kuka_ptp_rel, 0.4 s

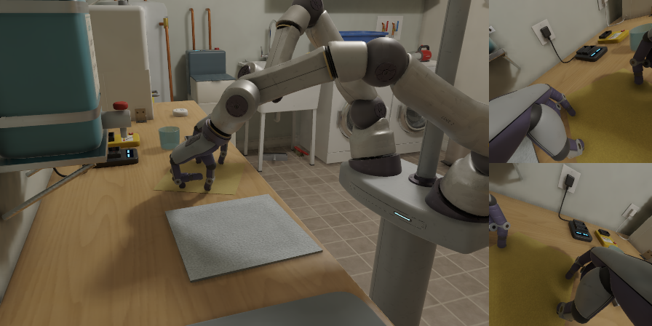R joints -2 24 126 -103 33 132, 551 -251 16, 9 16 -98, 79 -62 -3, 23, tips 16 19 137, 25 81 138, 5 36 99, -11 30 88. L joints -29 60 63 -14 32 9, 649 -101 16, -10 -14 -99, -88 48 2, 23, tips 16 -20 137, 25 -81 138, 5 -37 99, -11 -31 88. Camera 904 692 398, -41 -84 -37, -90 44 0

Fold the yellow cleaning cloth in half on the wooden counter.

R: PTP_REL {A1 0.05, A2 0.14, A3 0.01, A4 -0.31, A5 0.01, A6 0.30}
R: GRIP(22.6)
R: SET_thumb({thumb_x 0.0, thumb_y 1.0, thumb_z -1.1})
R: SET_index({index_x 0.4, index_y 1.0, index_z -0.5})
L: PTP_REL {A1 0.07, A2 0.32, A3 0.17, A4 -0.13, A5 -0.49, A6 0.11}
L: GRIP(22.4)
